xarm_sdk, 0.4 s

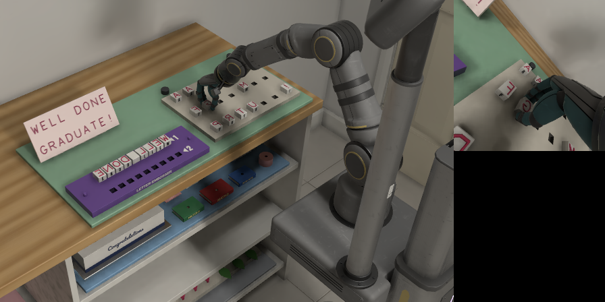R 585 30 38, 0 0 -100, 100 3 0, 24, tips 13 21 105, 18 57 106, 3 58 105. Base. Camera -519 987 1146, 55 -51 -66, -66 -75 3
arm.set_servo_cartesian([585.3, 29.9, 38.2, 179.9, 0.1, 91.7])
arm.set_gripper_position(255)
arm.move_thumb(13.0, 20.6, 104.6)
arm.move_index(17.9, 56.9, 105.7)
arm.move_middle(3.4, 57.9, 105.3)
base.move(0.0, 0.0, 0.0)

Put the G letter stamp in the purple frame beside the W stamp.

arm.set_servo_cartesian([583.0, 35.3, 60.4, 179.9, 0.1, 91.8])
arm.set_gripper_position(97)
arm.move_thumb(13.0, 28.2, 102.5)
arm.move_index(17.7, 52.0, 104.6)
arm.move_middle(3.7, 55.8, 104.5)
base.move(0.0, -0.1, 0.0)
